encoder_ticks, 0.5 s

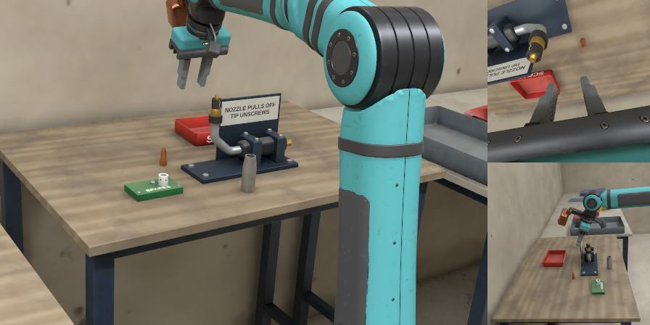R joints 12 4 89 0 65 -7, 769 -154 1036, 36 -8 -93, 9 99 -5, 36. Camera -413 630 1392, 73 -58 -35, -60 -80 7
2187,2097,3057,2045,2790,1965,36

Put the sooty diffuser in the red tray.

2228,2015,3184,2052,2605,2041,36
